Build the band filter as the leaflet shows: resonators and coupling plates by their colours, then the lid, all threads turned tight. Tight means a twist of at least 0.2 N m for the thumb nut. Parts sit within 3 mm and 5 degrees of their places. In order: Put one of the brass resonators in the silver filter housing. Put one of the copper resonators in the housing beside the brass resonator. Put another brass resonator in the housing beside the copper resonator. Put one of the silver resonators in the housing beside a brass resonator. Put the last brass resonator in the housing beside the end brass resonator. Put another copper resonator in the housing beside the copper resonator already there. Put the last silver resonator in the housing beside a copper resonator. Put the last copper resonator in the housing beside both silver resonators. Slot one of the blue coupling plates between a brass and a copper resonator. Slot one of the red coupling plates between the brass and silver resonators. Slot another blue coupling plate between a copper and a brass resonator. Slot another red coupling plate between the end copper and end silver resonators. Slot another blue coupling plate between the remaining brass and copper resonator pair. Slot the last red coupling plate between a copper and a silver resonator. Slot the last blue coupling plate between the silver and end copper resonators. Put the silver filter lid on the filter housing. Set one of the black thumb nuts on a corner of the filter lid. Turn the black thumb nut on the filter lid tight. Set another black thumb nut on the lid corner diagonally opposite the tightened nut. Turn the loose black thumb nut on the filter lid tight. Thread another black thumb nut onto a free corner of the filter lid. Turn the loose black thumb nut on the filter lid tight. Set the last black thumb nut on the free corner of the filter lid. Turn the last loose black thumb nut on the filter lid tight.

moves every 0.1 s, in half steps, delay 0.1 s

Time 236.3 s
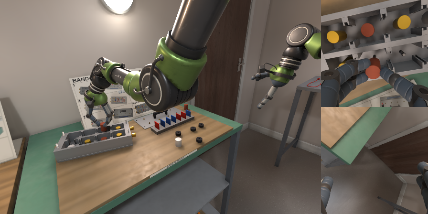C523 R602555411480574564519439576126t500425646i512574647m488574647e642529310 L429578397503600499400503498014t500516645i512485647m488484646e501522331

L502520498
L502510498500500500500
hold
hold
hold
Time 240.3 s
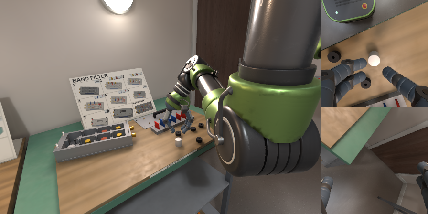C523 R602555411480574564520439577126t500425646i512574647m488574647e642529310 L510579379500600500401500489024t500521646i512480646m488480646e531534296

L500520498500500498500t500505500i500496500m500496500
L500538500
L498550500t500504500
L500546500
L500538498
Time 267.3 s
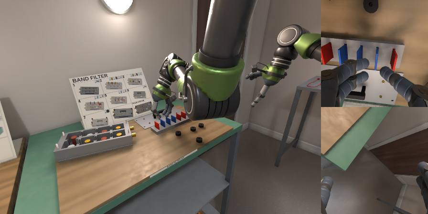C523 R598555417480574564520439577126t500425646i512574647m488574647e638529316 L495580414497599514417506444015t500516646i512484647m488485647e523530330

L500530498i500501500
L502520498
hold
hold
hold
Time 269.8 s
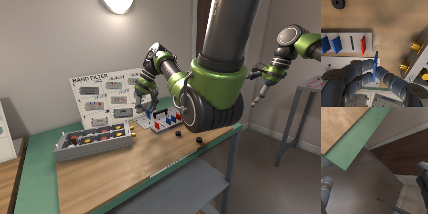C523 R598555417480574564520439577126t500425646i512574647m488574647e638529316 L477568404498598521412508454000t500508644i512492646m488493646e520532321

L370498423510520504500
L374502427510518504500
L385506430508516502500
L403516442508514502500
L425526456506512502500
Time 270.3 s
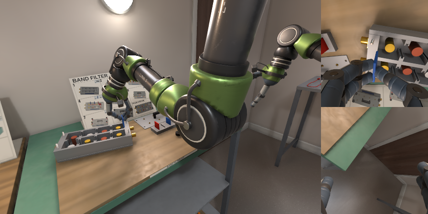C523 R598555417480574564520439577126t500425646i512574647m488574647e638529316 L452568389501596527406510467000t500508644i512492646m488493646e518533313

L451526471
L476518483
L490508492
hold
hold
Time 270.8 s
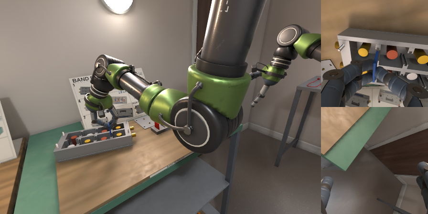C523 R598555417480574564519439576126t500425646i512574647m488574647e638529316 L441572383502595530404510473000t500508644i512492646m488493646e517533311

hold
L502500498
L504504500502502502500
L504506500
hold
L502504498
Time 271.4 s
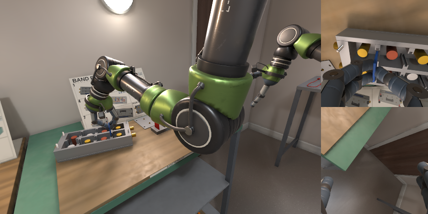C523 R598555417480574564519439576126t500425646i512574647m488574647e638529316 L441573383501595530404510473000t500508644i512492646m488493646e517533311

L502504498
L502506496
L504506494
L504508494
L504508494
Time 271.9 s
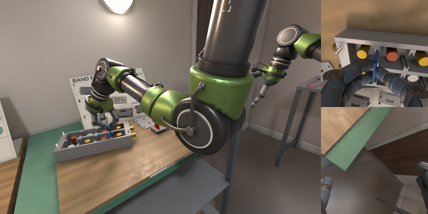C523 R598555417480574564519439577126t500425646i512574647m488574647e638529316 L442574383501595530404510473000t500508644i512492646m488493646e518533311

L502508498496500498500
L500508502492500496500i500515493m500516492
L498510506486500496500
L498512506484500494500
L498510508482500494500
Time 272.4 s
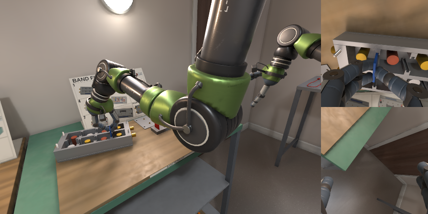C523 R598555417480574564520439576126t500425646i512574647m488574647e638529316 L442576383503597526404510473000t500508644i512492646m488493646e517533312

L500510506486500496500
L500510504490500498500
L502514500494500498500
L500514500
L500514498
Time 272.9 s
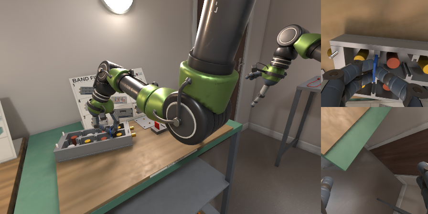C523 R598555417480574564519439576126t500425646i512574647m488574647e638529316 L441579384505598518405510472000t500508644i512492646m488493646e514532316

L500512500
L502508498
hold
hold
hold
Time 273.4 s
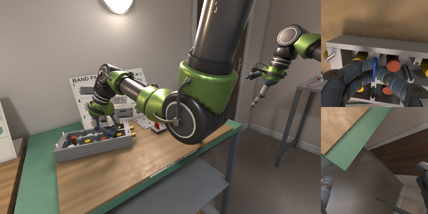C523 R598555417480574564520439576126t500425646i512574647m488574647e638529316 L441581384506598517405511472000t500508644i512492646m488493646e513532316

Lt500485493i500512494m500513494
Lt500494498i500505498m500505498
Lt500501500i500499500m500499500
Lt500502500i500498500m500498500
Lt500503500i500497500m500497500
Lt500504500i500496500m500496500
hold
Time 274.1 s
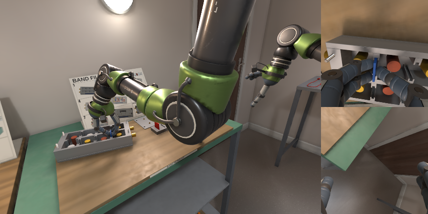C523 R598555417480574564520439576126t500425646i512574647m488574647e638529316 L441581384506598518405511472003t500511645i512490646m488490647e513532316

Lm500497500
Lt500502500i500498500m500498500
hold
Lm500499500
L502482500t500501500
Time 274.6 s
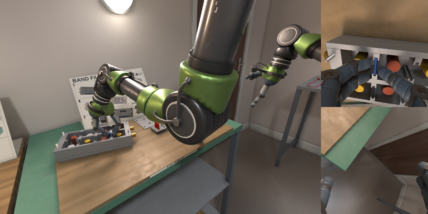C523 R598555417480574564520439576126t500425646i512574647m488574647e638529316 L441581384506598518405511472011t500514645i512486646m488486647e513532316

L504462502500498500500
L522448512500494502500
L548444523500490502500
L581456538498486502500
L605470550498482502500
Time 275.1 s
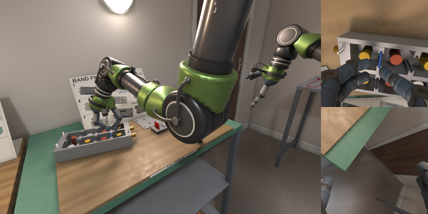C523 R598555417480574564519439576126t500425646i512574647m488574647e638529316 L444575386505598518405510470012t500515645i512486646m488486647e514532317

L619484560498478502500
L625492563498476502500
L627496565498474502500
L627500563498476502500
L619504560498478502500
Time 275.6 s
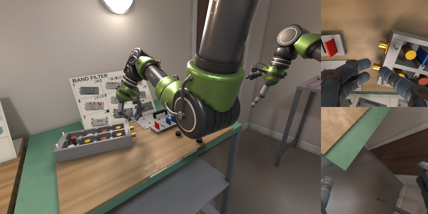C523 R598555417480574564520439576126t500425646i512574647m488574647e638529316 L463571396501599517410508458012t500515645i512486646m488486647e518532320

L607510552498482500500
L585516540498484500500
L565524531498488500500
L540522517
hold
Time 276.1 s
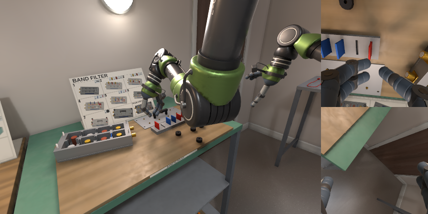C523 R598555417480574564520439576126t500425646i512574647m488574647e638529316 L484573407497599515416506445012t500515645i512486646m488486647e521531326

hold
hold
hold
L500518498
L500536496502500498500
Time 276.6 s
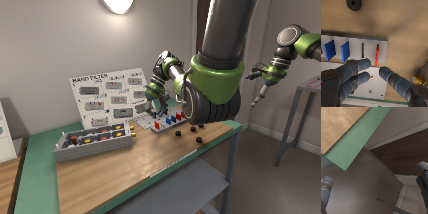C523 R598555417480574564520439576126t500425646i512574647m488574647e638529316 L488576409497599515418505444012t500515645i512486646m488486647e522530327

L500548496
L500544496
L500538498
L500530498
hold
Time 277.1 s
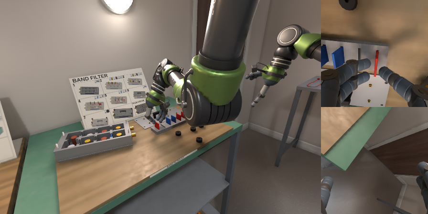C523 R598555417480574564520439577126t500425646i512574647m488574647e638529316 L488583409497599515418506444012t500515645i512486646m488486647e522531326

hold
hold
hold
L502500498
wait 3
Lt500497500i500504500m500504500
Lt500496500m500505500
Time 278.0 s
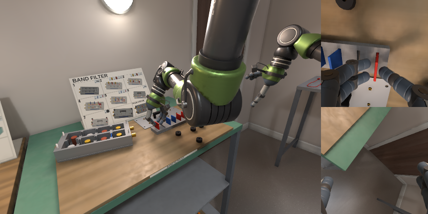C523 R598555417480574564520439577126t500425646i512574647m488574647e638529316 L488586409497599515418507444012t500515645i512486646m488486647e522531326

Li500505500m500505500
Lt500496500i500505500m500505500
Lt500496500i500505500m500505500
Lt500496500i500505500m500505500
Lt500497499i500503499m500503499
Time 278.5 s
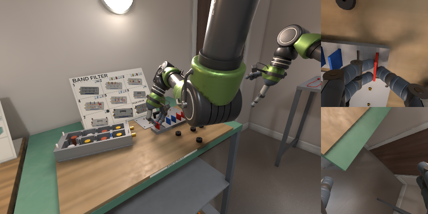C523 R598555417480574564520439577126t500425646i512574647m488574647e638529316 L488586409497599515418507444002t500511645i512492647m488492647e522531326

Lt500489495i500508496m500508496
Lt500482490i500513493m500514493
Lt500480489i500515492m500515492
L500496498i500516492m500516492
L500478498
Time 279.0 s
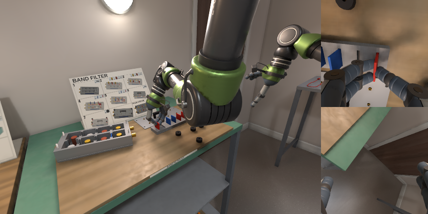C523 R598555417480574564520439577126t500425646i512574647m488574647e638529316 L488586409497599515418507444000t500508644i512493646m488493646e522531326

L498458498
L490436494500502500500
L476424489502504500500
L445432473504508502500
L413448458504510502500
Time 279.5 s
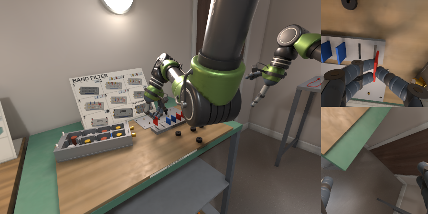C523 R598555417480574564520439577126t500425646i512574647m488574647e638529316 L486576408498599516417507445000t500508644i512493646m488493646e522531326

L389470446506512502500
L375484441506514502500
L371494439506516502500
L369496439506516504500
L369498439508516504500
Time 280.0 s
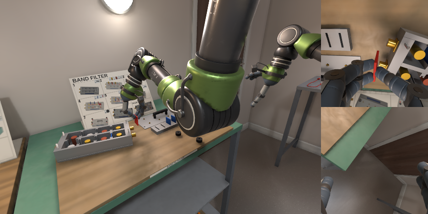C523 R598555417480574564520439577126t500425646i512574647m488574647e638529316 L466571399499598519413508452000t500508644i512493646m488493646e518532320

L371498439508516504500
L371498439508516504500
L371498439508516504500
L371498439508514502500
L373500441508514502500
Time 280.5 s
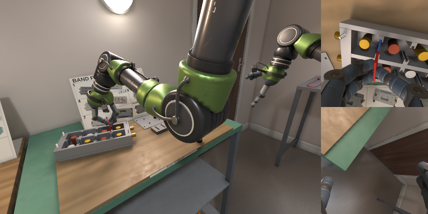C523 R598555417480574564520439576126t500425646i512574647m488574647e638529316 L438571386500597525407510464000t500508644i512493646m488493646e513532317

L381500444506512502500
L393500450504510502500
L411502458504508502500
L431504465504506502500
L456504477
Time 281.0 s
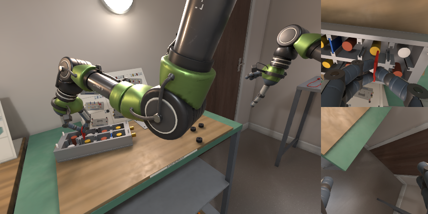C523 R598555417480574564519439576126t500425646i512574647m488574647e638529316 L416572376502596529405511471000t500508644i512493646m488493646e503530318

hold
hold
L500496498500500502500
hold
hold
